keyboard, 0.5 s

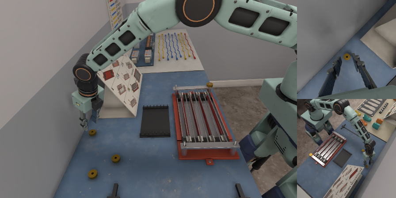R -281 489 557, -27 94 19, 56 0 83, 40. Base. Camera 564, -5 57 82, 100 8 0

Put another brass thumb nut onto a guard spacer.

> a2 f14 s1
